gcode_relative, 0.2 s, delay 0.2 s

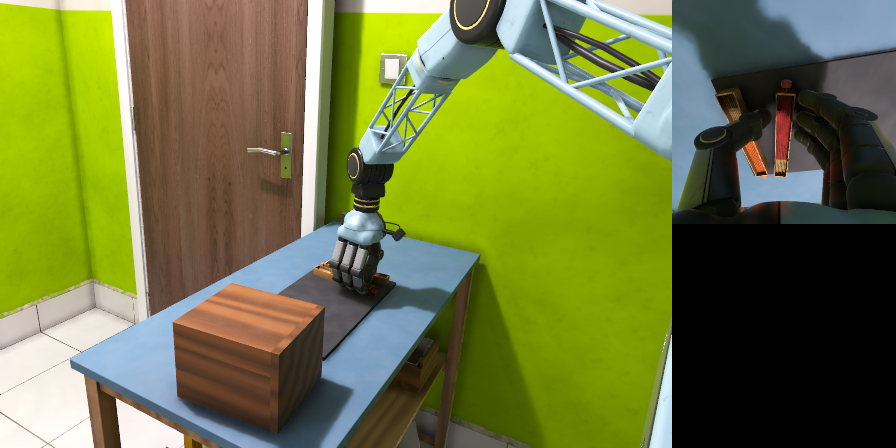R 767 -411 818, 1 0 -100, 2 100 0, 33, tips 0 -29 176, 30 27 178, 0 27 178, -30 27 178. Camera 193 476 1315, 56 -76 -32, -79 -61 5

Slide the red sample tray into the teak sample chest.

G91 G1 X0.1 Y0.0 Z-0.6 A0.0 B0.0 C0.0 S33.3
